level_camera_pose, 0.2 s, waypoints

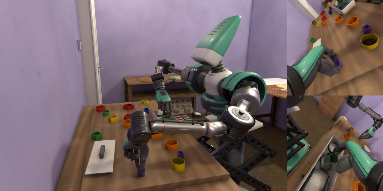R 115 376 1054, -1 100 0, 25 1 -97, 35, tips 15 20 124, 24 70 126, 7 69 125, -10 42 56, -22 42 51. L -20 404 606, 0 100 0, 19 0 -98, 26, tips 15 -25 125, 24 -66 126, 7 -66 126, -10 -40 66, -21 -39 59. Base. Camera 1282, -1 24 97, 100 3 0
R529594514499600500525501403035t500500500i500500500m500500500r500500500l500500500 L495601401500600500519500402026t500500500i500500500m500500500r500500500l500500500 B500500500

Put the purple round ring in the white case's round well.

R529596513499600500524501403021t501512498i499494499m500493498r500499501l501500501 L495602401499600500519501402007t500496500i500504500m500502500l500500499
